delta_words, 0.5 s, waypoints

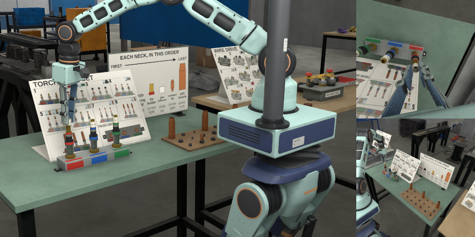R -361 407 1437, -9 99 5, -44 0 -90, 19. Base. Camera 586, 0 28 96, 100 0 0

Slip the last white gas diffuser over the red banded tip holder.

R left 2 down 13 away 1 tipnear 3 tipright 5 close 19 B500500500
